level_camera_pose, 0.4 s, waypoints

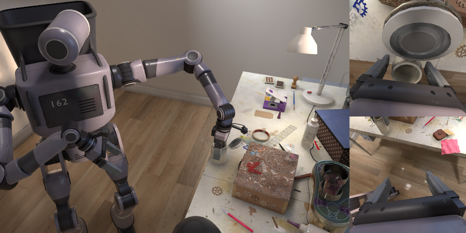R -215 804 816, 64 76 10, 16 0 -99, 94. L 204 931 1020, -3 100 1, -39 0 -92, 94. Camera 995, 0 59 81, 100 0 0
R446701454564576510516500401094 L551733505497600501461500408094

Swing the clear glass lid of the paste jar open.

L549717506503600498461499408094
